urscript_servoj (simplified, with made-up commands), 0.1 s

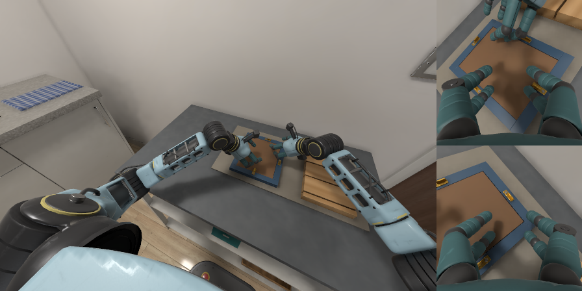R joints 56 20 -58 78 51 -54 80, 650 -10 58, 54 46 -71, 77 -61 19, 50, tips 19 -33 131, 19 33 131, -19 33 131, -19 -32 131. L joints 29 33 -34 115 43 -71 80, 537 83 76, 54 -45 -71, -77 -61 -20, 50, tips 19 33 131, 19 -33 131, -19 -33 131, -19 32 131. Torso joints 648. Base. Head 26 46. Camera 125 35 530, 62 30 -72, 44 -90 0
right: servoj([0.9802, 0.3561, -1.0064, 1.3538, 0.8832, -0.9460, 1.3906])
right: rq_move(140)
right: set_thumb([0.019, -0.033, 0.131])
right: set_index([0.019, 0.033, 0.131])
right: set_middle([-0.019, 0.033, 0.131])
right: set_ring([-0.019, -0.032, 0.131])
left: servoj([0.5011, 0.5822, -0.5892, 2.0086, 0.7486, -1.2324, 1.3923])
left: rq_move(141)
left: set_thumb([0.019, 0.033, 0.131])
left: set_index([0.019, -0.033, 0.131])
left: set_middle([-0.019, -0.033, 0.131])
left: set_ring([-0.019, 0.032, 0.131])
set_torso([0.648])
set_base([0.000, 0.000, 0.0000])
set_head([0.4519, 0.8011])

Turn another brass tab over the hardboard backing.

right: servoj([0.9789, 0.3553, -1.0081, 1.3519, 0.8817, -0.9443, 1.3892])
right: set_thumb([0.019, -0.033, 0.132])
right: set_index([0.019, 0.034, 0.131])
right: set_middle([-0.019, 0.034, 0.131])
right: set_ring([-0.019, -0.036, 0.132])
left: servoj([0.5859, 0.5961, -0.5342, 1.8049, 0.8909, -1.1866, 1.2162])
left: rq_move(142)
left: set_middle([-0.019, -0.034, 0.130])
left: set_ring([-0.019, 0.033, 0.131])
set_base([0.000, 0.000, 0.0006])
